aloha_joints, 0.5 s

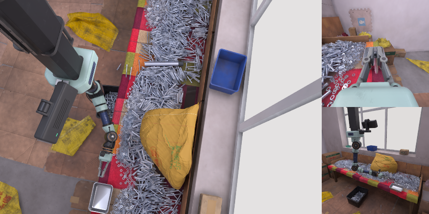R joints -29 -16 93 -111 -33 -66, 429 99 147, 100 -3 0, -3 -100 0, 7. Torso joints 59. Base. Camera 339 441 1835, -22 -4 -97, -18 98 0
[-0.498, -0.284, 1.631, -1.933, -0.572, -1.143, 0.07, 0.059, 0.000, 0.000, 0.000]

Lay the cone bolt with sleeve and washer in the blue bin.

[-0.500, -0.276, 1.596, -1.974, -0.584, -1.096, 0.00, 0.110, 0.000, 0.000, 0.000]
